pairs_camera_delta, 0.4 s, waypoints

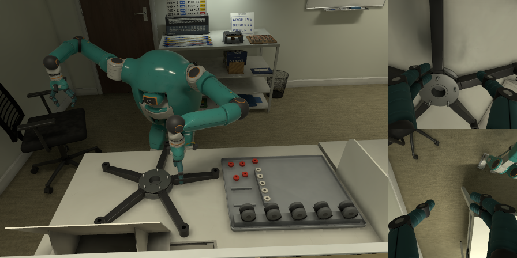R -707 -138 1445, 3 83 56, 100 -5 2, 67, tips 0 -43 145, 12 41 147, -12 42 147. L -60 176 1097, 3 82 57, 18 55 -81, 88, tips 0 56 146, 12 -49 147, -12 -48 147. Base. Camera 872, -3 -82 -56

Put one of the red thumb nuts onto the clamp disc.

R: position x=+0 y=+0 z=+0 rotation rx=+0.0 ry=+0.0 rz=+0.0 grip=+1 thumb thumb_x=+0 thumb_y=+0 thumb_z=+0 index index_x=+0 index_y=+0 index_z=+0 middle middle_x=+0 middle_y=+0 middle_z=+0 | L: position x=+94 y=-18 z=+15 rotation rx=-0.6 ry=-10.2 rz=-6.9 grip=-30 thumb thumb_x=+0 thumb_y=-14 thumb_z=+0 index index_x=+0 index_y=+19 index_z=+0 middle middle_x=+0 middle_y=+19 middle_z=+0 | base forward=+0 left=+0 turn_left=+0.0
